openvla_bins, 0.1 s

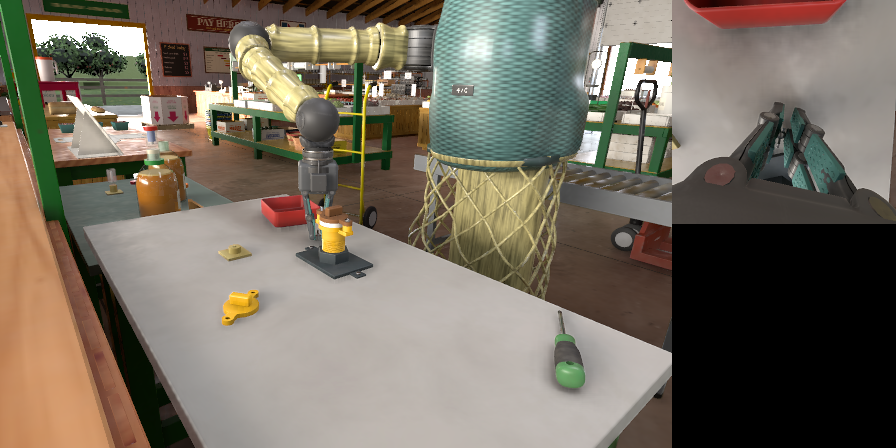R -40 10 920, -1 95 31, 100 -1 9, 12. Camera 331, 2 -95 -32

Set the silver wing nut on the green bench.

128 130 129 128 128 128 20
